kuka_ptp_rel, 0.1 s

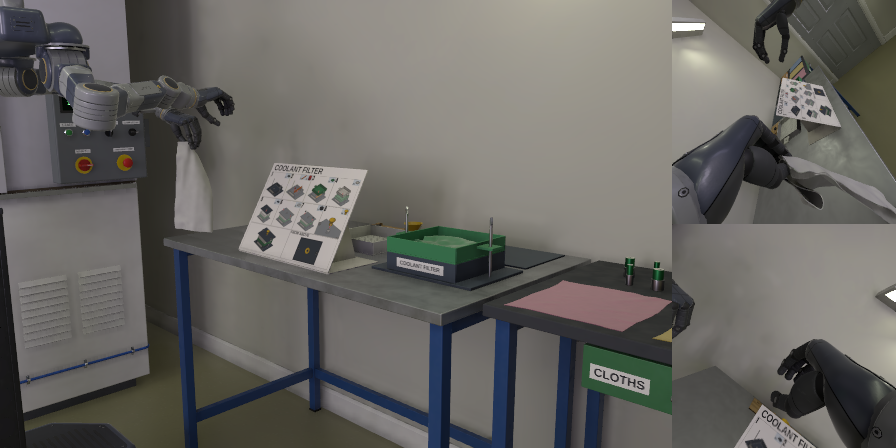R joints 94 71 -94 123 28 -20 44, 510 -261 1272, 69 18 -71, 68 18 71, 25, tips 15 26 124, 21 67 125, 4 67 125, -13 67 122, -27 69 109. L joints 34 89 -99 85 -60 29 130, 549 -11 1177, 24 -26 -93, -18 93 -31, 0, tips 15 -37 123, 17 -51 125, 3 -47 125, -13 -47 122, -27 -49 110. Torso joints 772. Base. Camera -513 -1880 1270, 67 72 -17, 73 -68 -1

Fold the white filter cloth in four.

R: GRIP(25.4)
